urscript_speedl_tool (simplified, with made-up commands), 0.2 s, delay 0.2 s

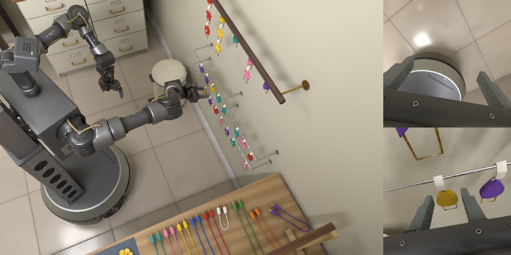R 132 1419 985, 81 47 35, 40 0 -92, 47. L -410 1509 1029, 0 100 0, 93 0 -36, 110. Base. Camera 2085, 4 88 47, 100 -4 0

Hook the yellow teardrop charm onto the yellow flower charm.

right: speedl(in_tool([-0.002, 0.000, -0.003, 0.00, 0.00, 0.00]), a=5)
right: rq_move(181)
left: speedl(in_tool([0.000, 0.000, 0.000, 0.00, 0.00, 0.00]), a=5)
left: rq_move(0)
set_base([0.000, 0.000, 0.00])
